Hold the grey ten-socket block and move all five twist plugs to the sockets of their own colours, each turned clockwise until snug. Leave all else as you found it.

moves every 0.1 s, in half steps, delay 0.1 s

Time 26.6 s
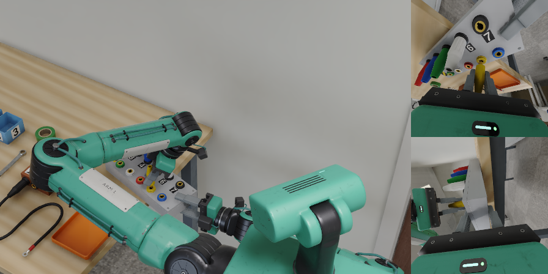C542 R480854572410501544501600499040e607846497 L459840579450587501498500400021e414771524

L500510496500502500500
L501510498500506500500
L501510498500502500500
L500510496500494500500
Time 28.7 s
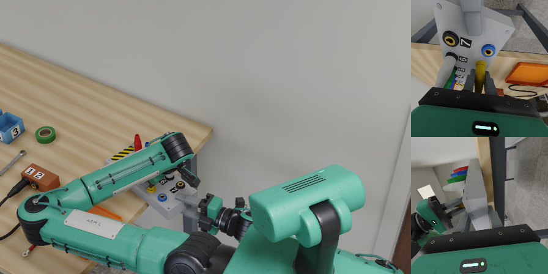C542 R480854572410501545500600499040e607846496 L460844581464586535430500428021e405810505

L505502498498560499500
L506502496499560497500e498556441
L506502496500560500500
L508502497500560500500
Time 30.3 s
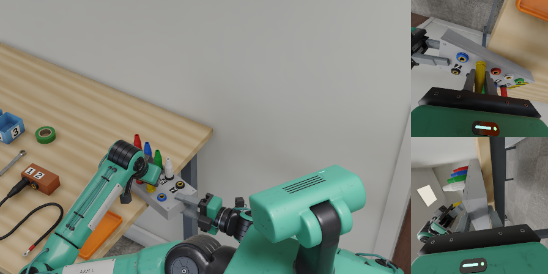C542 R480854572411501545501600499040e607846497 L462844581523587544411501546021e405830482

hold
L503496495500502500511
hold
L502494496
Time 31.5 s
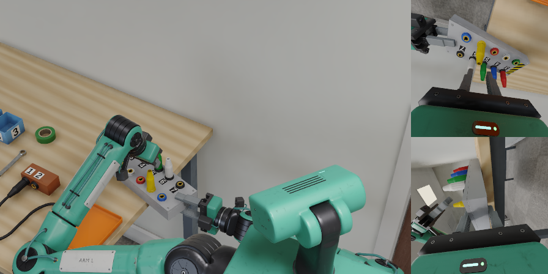C542 R480854572411501545501600499040e607846497 L462825588522589540412500548032e403814498

L483498590487498509500
L487510572489498508500
L491518551493500505500
L494518526
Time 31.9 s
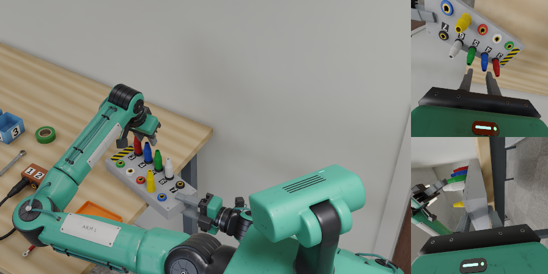C542 R480854572410501544500600499040e607846497 L459826606517594531412501547032e405796511

L498512508
L500504500500500500500
hold
hold
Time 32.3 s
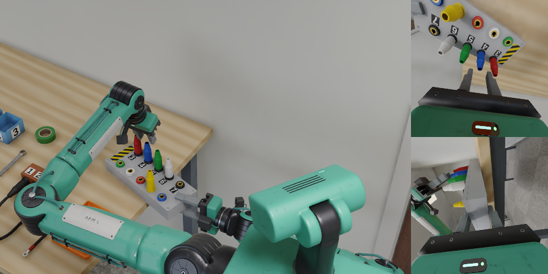C542 R480854572411501545501600499040e607846497 L458828608517594530412501547032e405794511

hold
hold
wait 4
L502508496
L502522496
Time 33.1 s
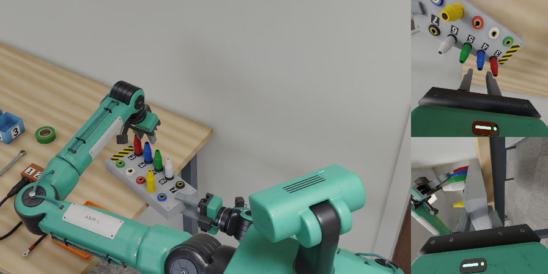C542 R480854572410501545501600499040e607846497 L458828608517594530412501547032e405795511

L502542496
L502556496
L501550498
L501536498
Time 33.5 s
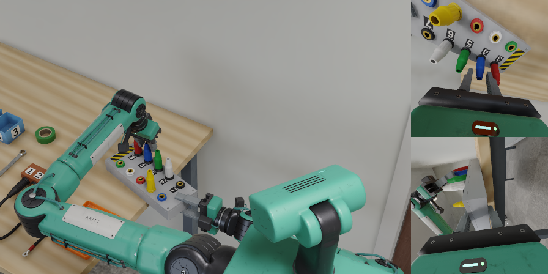C542 R480854572410501545501600499040e607846497 L458839609517594530412501547032e405796510

L502520496
L501510494502500501468
hold
L501498498
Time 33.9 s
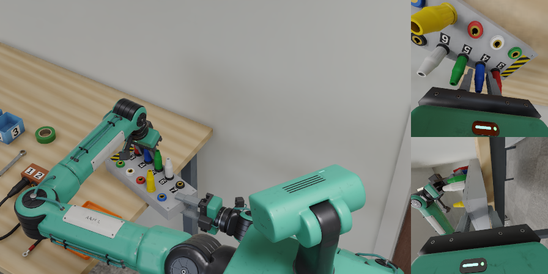C542 R480854572410501545501600499040e607846497 L458843608516594530412500547023e405797510

L501496498
L501496498500498500500
L501496498500490500500
L501496498500476500500
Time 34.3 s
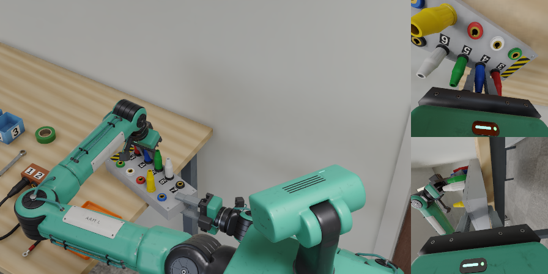C542 R480854572410501544501600499040e607846497 L458843608516594530412500547021e405797510

L498496499500456500500
L498496499500440500500
L498496499500430500500
L496496498500426500500
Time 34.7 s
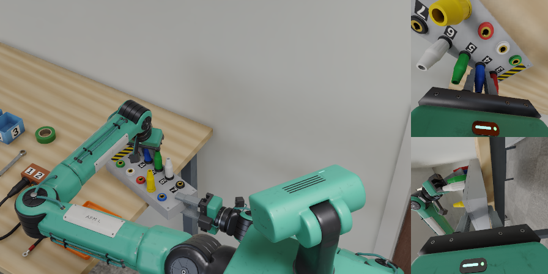C542 R480854572410501545501600499040e607846497 L458843609505594534401500514021e406794512

L497496496502426501500
L497496496502426501500
L497496496500426500500e519452538
L497494496500428500500
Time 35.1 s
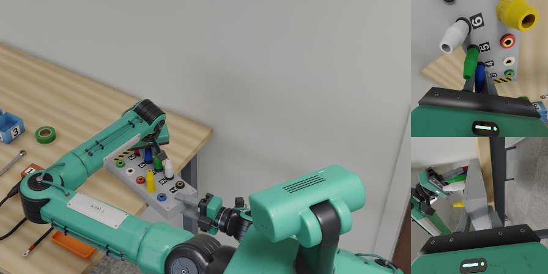C542 R480854572411501545500600499040e607846497 L457843609487594531408500460021e409785518

L497494496501428503500
L498494495501426503500
L498494495502426501500
L498492495502428501500
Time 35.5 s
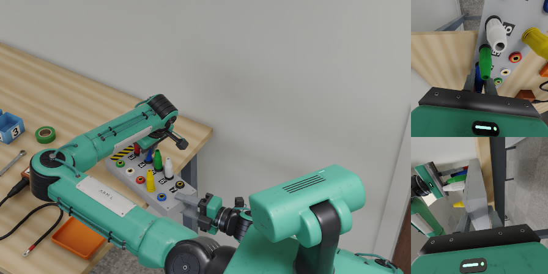C542 R480854572411501545500600499040e607846497 L457843608473594519442500419021e415776526

L498492495501434503500
L498492495501444503500
L500490496502460501500e519490520
L500490496501476503500
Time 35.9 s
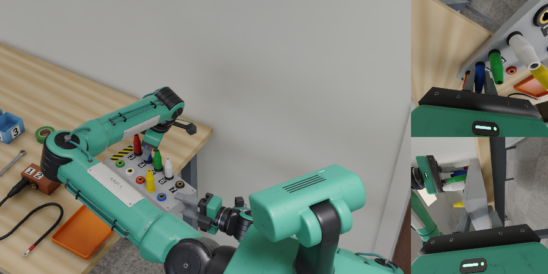C542 R480854572410501544501600499040e607846497 L456843608467594505484500401021e420771531

L500490496501492503500
L501490498502504501500
L501490498501508498500
L501492498500506500500
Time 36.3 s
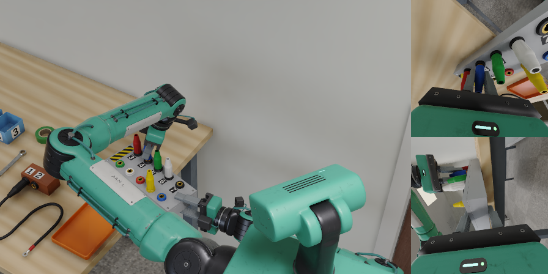C542 R480854572410501544501600499040e607846497 L457842607466594504488500401021e420771532

hold
hold
hold
hold
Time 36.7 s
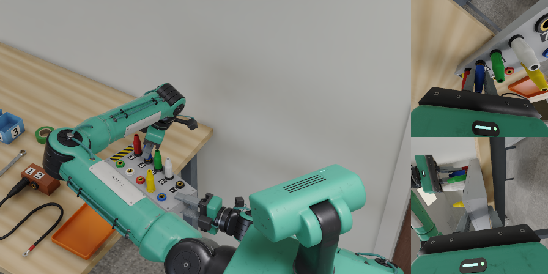C542 R480854572410501544501600499040e607846497 L457842607466594504487499401021e420771532

L499488497
L499478497
L502462496
L504450491500502500500
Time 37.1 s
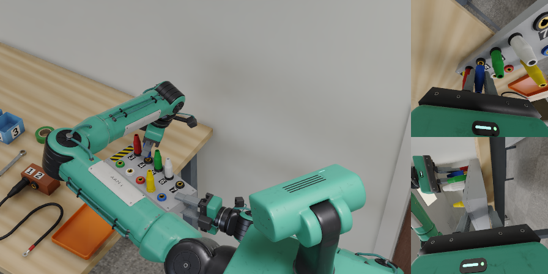C542 R480854572410501544500600499040e607846497 L456838608466594504487500401021e420770531

L510428476500510500500
L515416456500518500500
L523424435500526500500
L529444418500532500500
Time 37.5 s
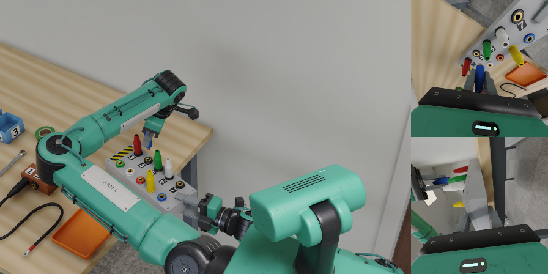C542 R480854572410501544501600499040e607846497 L459822600467594509474501403021e415771525

R502494496 L532472407497536501500
L533498405497538501500
L533528409497538501500
L531550417498534499500
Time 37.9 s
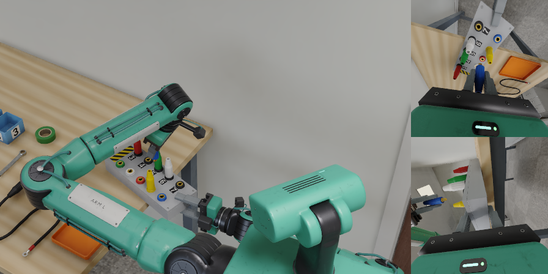C542 R480854572410501544501600499040e607846497 L466821581470594518449500414021e408785517

L524566438498524499500
L516568459500514500500
L507556477500508500500
L503536488
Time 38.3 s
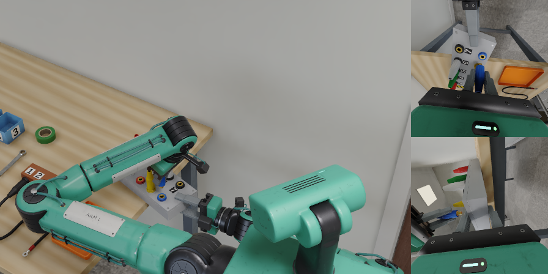C542 R480854572410501544501600499040e607846497 L469835572473594521439500421021e405795512

L503520495
L502508496
hold
hold
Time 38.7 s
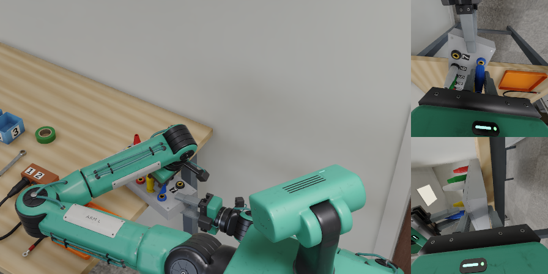C542 R480854572410501544501600499040e607846497 L469838571473594521438500421021e405796511

L501498498
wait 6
L500498496
L498502495
L497506496
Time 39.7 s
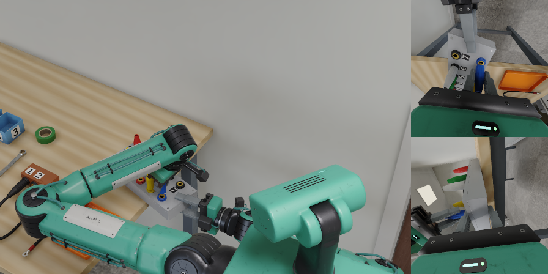C542 R480854572410501544501600499040e607846497 L469839571473594521438500421021e405797511

L499506497
L501506498499502502500
L502506496499506502500
L502506496500502500500
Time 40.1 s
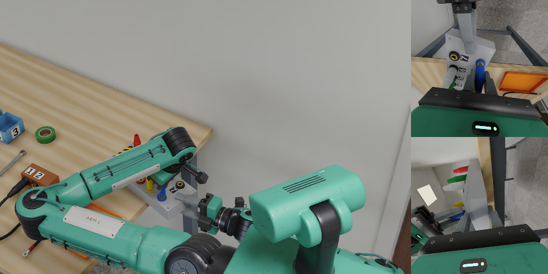C542 R480854572410501544501600499040e607846497 L468841571473594521437499422021e405797510

L500508496501492498500
L499508497500492500500
L501508498500500500500
L501506498500504500500
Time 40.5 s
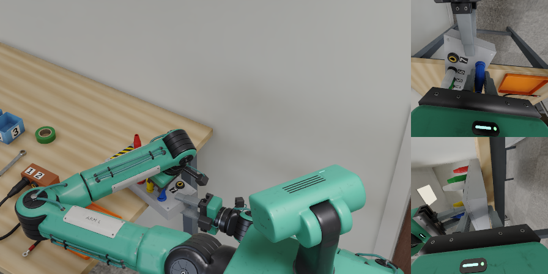C542 R480854572410501545500600499040e607846497 L468843571473594520439500420021e405798510

L499508497
L499508497
L499508497
hold
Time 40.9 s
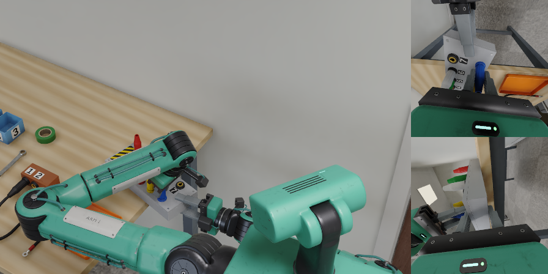C542 R480855572410500544500600500040e606847496 L468843571473594521438500421021e405798510

hold
L500506496498510499500
L502504496498522499500
L502504496498540499500
L504504497498556499500
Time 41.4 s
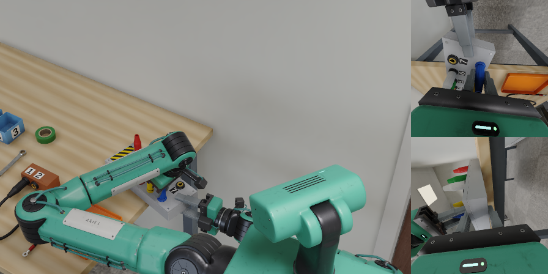C542 R480855572410500544500600499040e606846496 L468843571475594524430500429021e404803507

L504504497498566499500
L504504495498568499500
L504504495500568500500e496546454
L504504495500570500500
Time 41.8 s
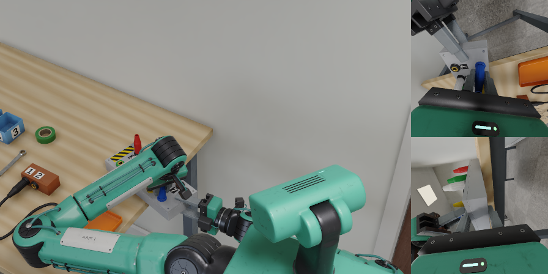C542 R480854572411501545500600499040e607846496 L469843572489594533405500469021e403815498

L504502495497568501500
L504502495497568501500
L504502495500568500500
L504502493500570500500
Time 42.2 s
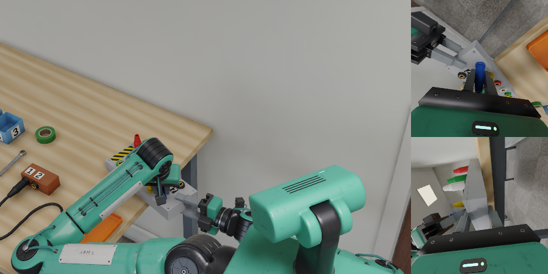C542 R480854572411501545500600499040e607846496 L470843572506594534402500518021e403822490

L504502493499570502500
L504502493499568502500e497498492
L503502495499566502500e496492498
L501502494499562502500
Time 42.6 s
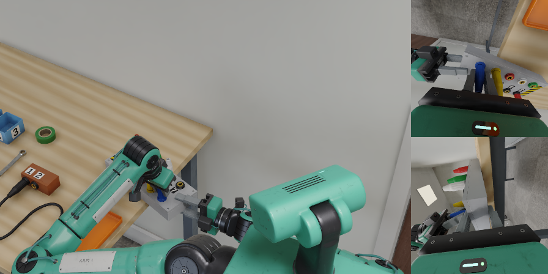C542 R480854572411501545500600499040e607846496 L470843571522594527422500563021e403823488

L501502494499554502500
L501502494499542502500
L501502494499530502500
L501502494499520502500
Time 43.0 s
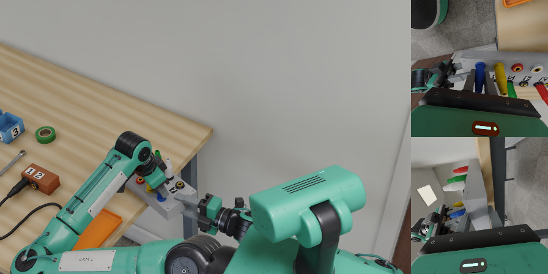C542 R480854572411501545500600499040e607846497 L470843571529594518448500585021e403822489

L503498495500516500500
L503496495500514500500
L502496496500510500500
L502496496
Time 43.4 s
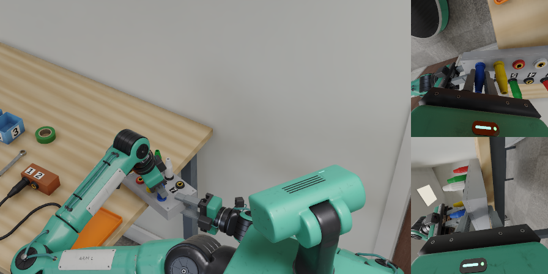C542 R480854572410501545501600499040e607846497 L470843571531594515456500590021e403822490

hold
hold
L502496496500504500511
L502498496
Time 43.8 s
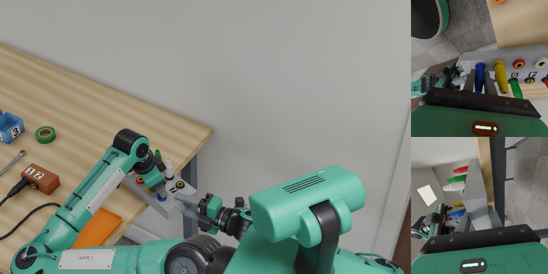C542 R480854572410501545501600499040e607846497 L470843571531594515457500590031e403822490

hold
hold
L500494496
L502490496
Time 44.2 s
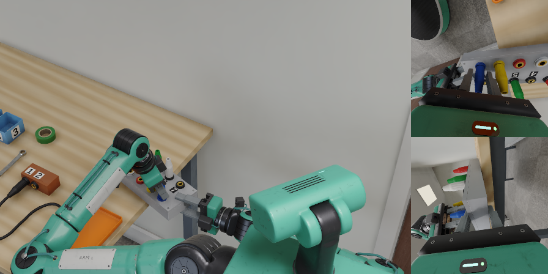C542 R480854572410501544501600499040e607846497 L470843571531594514458500591032e403822490

L502476496
L501458498
L503436504500498500500
L504418515503494499500e497462534
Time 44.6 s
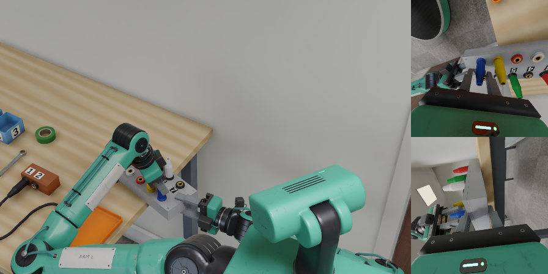C542 R480854572410501545501600499040e607846497 L470835571531594515458500591032e403819493

L510424538506484492500
L518452573508470484500
L518482587511466481500
L516506572511470486500
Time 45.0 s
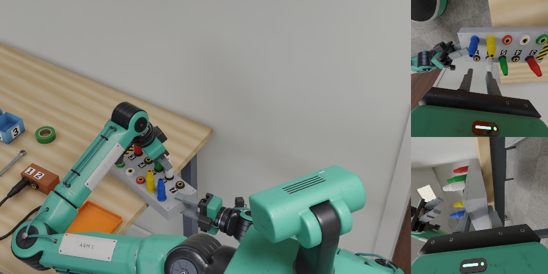C542 R480854572410501545501600499040e607846497 L473824585536590525442500582032e403811501

L510514547510480489500
L506514521504490495500
L503510504
L501502498
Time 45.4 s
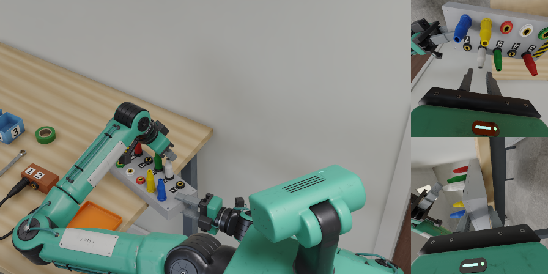C542 R480854572410501545501600499040e607846497 L475827591538587532435500576032e404810502

hold
hold
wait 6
L502508496501500498500
L503524499e497502492
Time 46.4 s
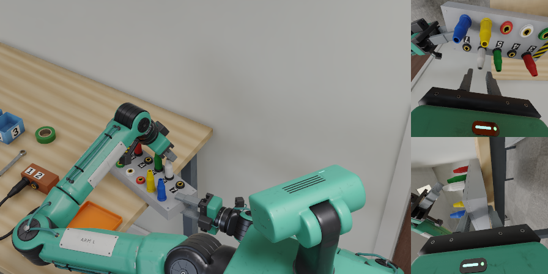C542 R480854572410501544501600499040e607846497 L475828592538587532435500576032e404811501

L503546499e495504487
L504558497
L502554496
L500540496
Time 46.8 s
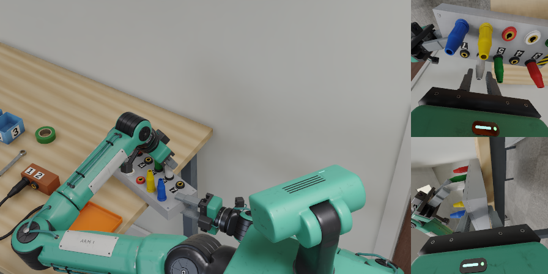C542 R480854572410501545501600499040e607846497 L475838592538587532435501576032e403813499

L500522496
L502512496502500501468
hold
L502498496500500500500
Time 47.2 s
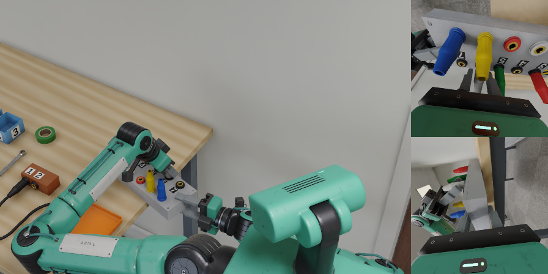C542 R480854572410501544500600499040e607846497 L475844592538586533435500576021e403814498

hold
L501498498500498500500
L501498498500492500500
L501498498500482500500
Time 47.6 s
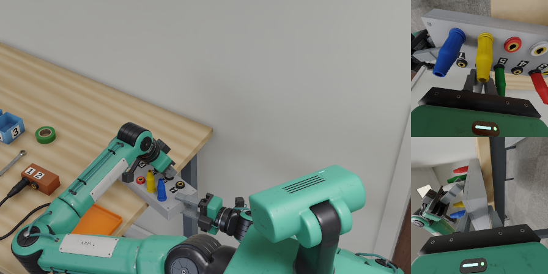C542 R480854572410501544500600499040e607846497 L475844592538586533434500575021e403814498

L498496499500466500500
L498496499500454500500
L498498499500446500500
L498498499500442500500e500480513
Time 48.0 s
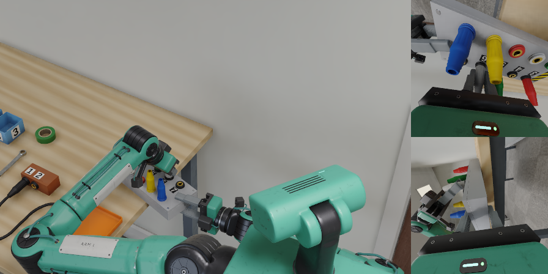C542 R480854572410501544500600499040e607846497 L474844592526587543414500551021e403814497

L498498499500440500500
L499496497500442500500
L499496497500444500500
L499496497500444500500
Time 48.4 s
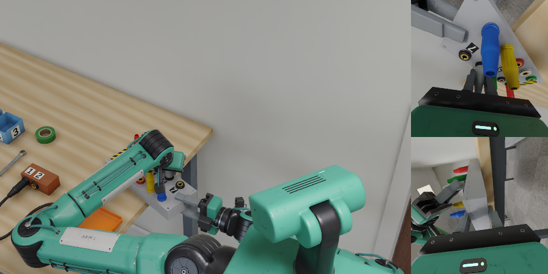C542 R480854572410501545501600499040e607846497 L474843592505587550401500510021e403808502

L497498496500442500500
L497496496500442500500
L497496496500442500500
L497496496500444500500
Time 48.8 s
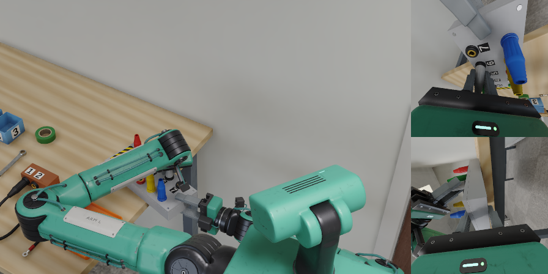C542 R480854572410501544501600499040e607846497 L473843592484587547405500467021e406793513

L498496495500444500500e535410560
L498496495500442500500
L498494495500442500500
L498494495499444502500
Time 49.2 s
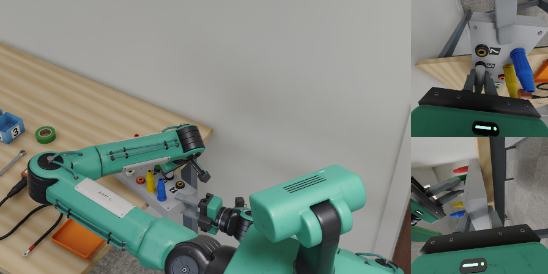C542 R480854572410501544501600499040e607846497 L473843592466587536427500431021e414776524

L500494496501448503500
L500494496502456501500
L500492496502470501500
L500492496500482500500
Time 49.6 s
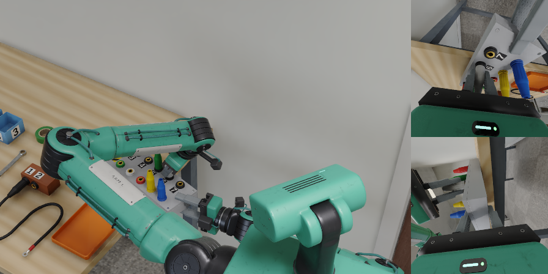C542 R480854572410501544501600499040e607846497 L472843591456587524453500412021e421768531

L501492498500496500500
L501490498500504500500
L501490498502506501500
L501492498500506500500
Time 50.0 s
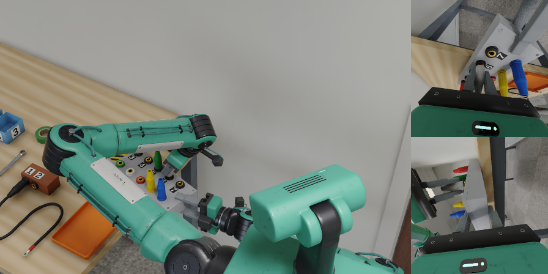C542 R480854572410501544501600499040e607846497 L472842592456587523453500412021e421767531

hold
hold
L502496496502500501500
hold
hold
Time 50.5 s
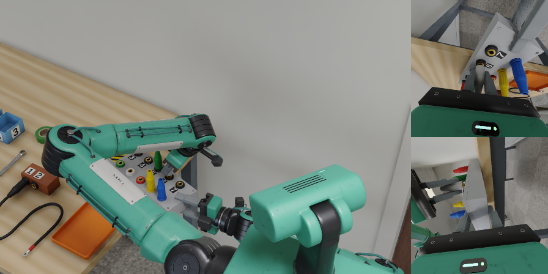C542 R480854572410501545501600499040e607846497 L472842592456587524452500412021e421767531

hold
L501490498
L501482498
L501472498
L499464497
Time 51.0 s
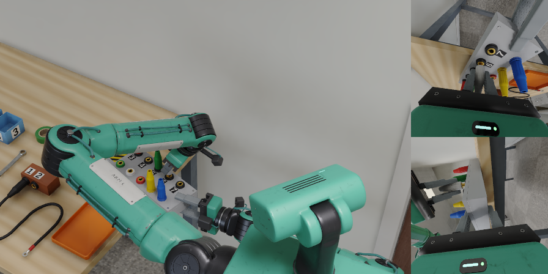C542 R480854572410501544501600499040e607846497 L472840592456587524452500412021e420767530

L492448498500496500500
L478434500500488500500e486506484
L447440503500476500500
L420464508499464502500
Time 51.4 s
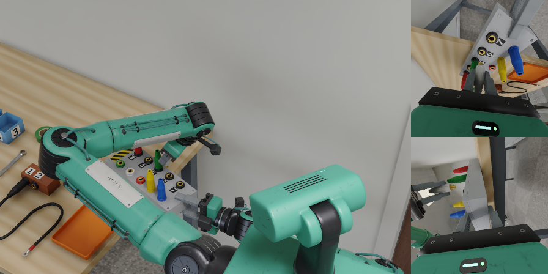C542 R480854572410501545501600499040e607846497 L469829592456587521457500410021e417769526

L408494511501458503500
L411520510501458503500
L426540506501466503500
L447548503502476501500
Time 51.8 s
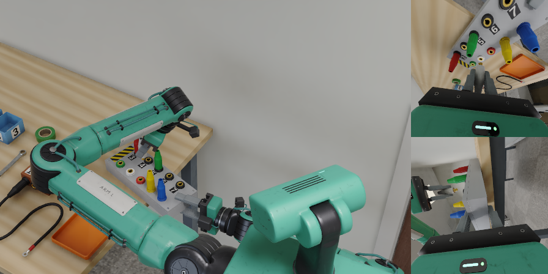C542 R480854572410501545501600499040e607846497 L450829595451587507485500401021e413775523

L473542500500488500500
L492530498500496500500
L499516497
L500508496
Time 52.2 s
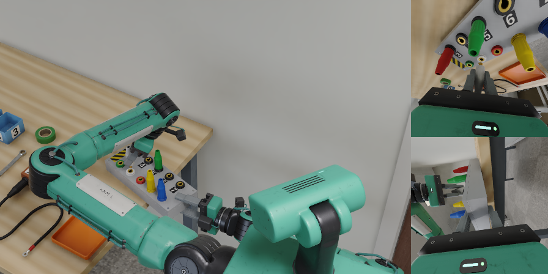C542 R480854572410501545501600499040e607846497 L444838596451587503494500400021e413777523

hold
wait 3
L501496498
hold
hold
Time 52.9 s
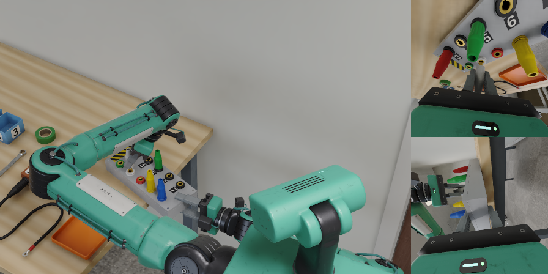C542 R480854572410501545501600499040e607846497 L444839596451587503493500400021e413777523

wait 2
L500498496
L498502495
L497506496
L499508497
L502508496502502501500
